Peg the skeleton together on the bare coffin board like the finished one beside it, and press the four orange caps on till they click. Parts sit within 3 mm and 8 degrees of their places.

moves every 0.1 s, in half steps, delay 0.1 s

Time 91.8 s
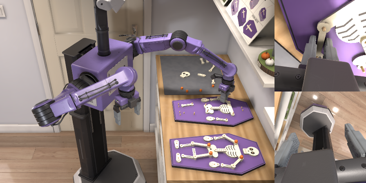C536 R492713497500600500422500437094e416680468 L633776607500600500430500428019e561682620

L500488500
L499472502
L500456504500502500500
L505450517500508500519
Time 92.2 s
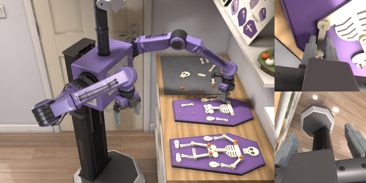C536 R492713497500600500422500437094e416680468 L633774608500600500430500428019e560680620

L510458538500518500500e497478520
L516474568500532500500e506488536
L525488599500548500500e513500556
L532500622500560500500e524514575
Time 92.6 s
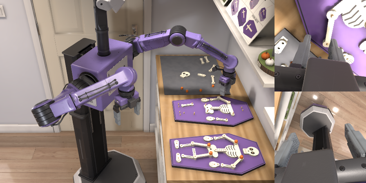C536 R492713497500600500422500437094e416680468 L635767615500600500422500438038e560676624

L535510637500566500500e523526583
L533520631500562500500e523540577
L528530615500554500500
L520530584502540501500
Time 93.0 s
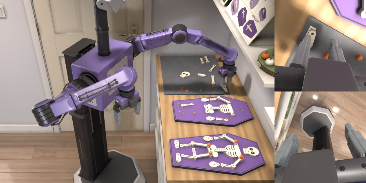C536 R492713497500600500422500437094e416680468 L641769638500600499404500472038e563680637

L512526549503524499500
L506514524501512498500
hold
hold
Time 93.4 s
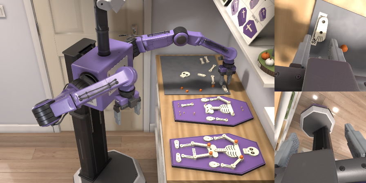C536 R492713497500600500422500437094e416680468 L643773647500600500401500487038e565686644

L500500500
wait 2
L500510500
L500520500
L500530500
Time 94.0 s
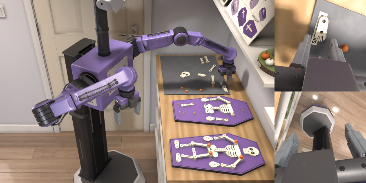C536 R492713497500600500422500437094e416680468 L643774647500600500401500487038e566688644

L500532500
L500528500
L500520500
L500512500
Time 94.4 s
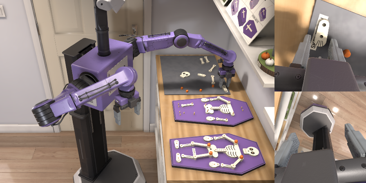C536 R492713497500600500422500437094e416680468 L644778647500600500401500487038e566690644

L500506500500502500462
hold
hold
hold
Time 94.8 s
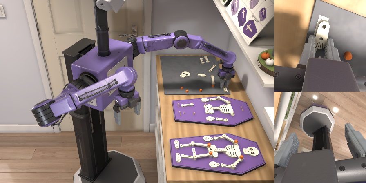C536 R492713497500600500422500437094e416680468 L644780647500600500401500488023e566692644

hold
L498492499
L498482499
L491458495
L479438488
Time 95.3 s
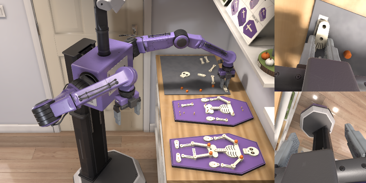C536 R492713497500600500422500437094e416680468 L643778647500600500401500488023e566691644

L453432472500502500500
L423444459
L393466443501504503500
L375484435501506503500
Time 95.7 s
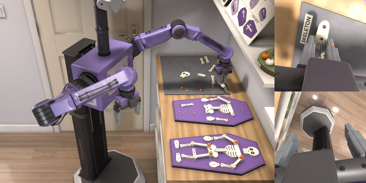C536 R492713497500600500422500437094e416680468 L635768642501600500401501489023e562675643

L364494429501508503500
L361498425499508502500e433416456
L361500425499508502500
L361502425499506502500
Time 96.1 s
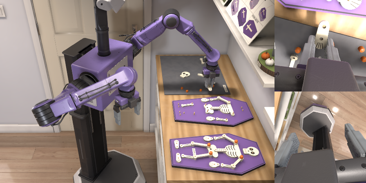C536 R492713497500600500422500437094e417680468 L611766629501600500400501493023e550657637

L360502423499506502500
L362502424499506502500
L363502426499508502500
L369504428499508502500
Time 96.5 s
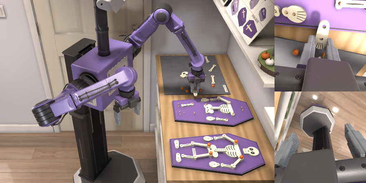C536 R492713497500600500422500437094e417680468 L587767616501600500400501496023e538646629

L384510438499506502500
L406516448499504502500
L438518466
L465514479499502502500
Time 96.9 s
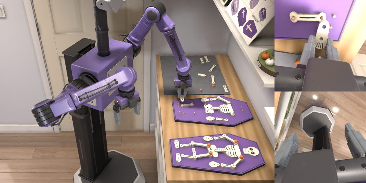C536 R492713497500600500422500437094e417680468 L567768606501600500400501500023e527641622

L484510490
L495508496
hold
hold
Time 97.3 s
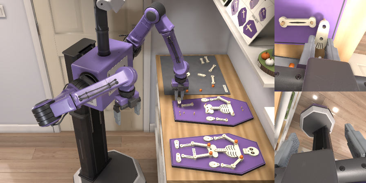C536 R492713497500600500422500437094e416680468 L564770604500600500400500500023e527642620

L500500500
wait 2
L497510501
L497520501500498500500
L497526501
L500526500
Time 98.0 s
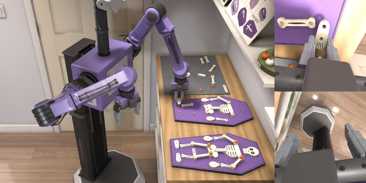C536 R492713497500600500422500437094e416680468 L564772604500600500400500500023e529643620

L500522500
L500518500
L500518500
L500518500
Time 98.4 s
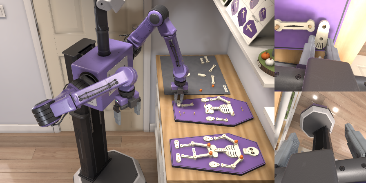C536 R492713497500600500422500437094e416680468 L564776604500600500400500500023e531645619

hold
hold
L500502500
hold
hold
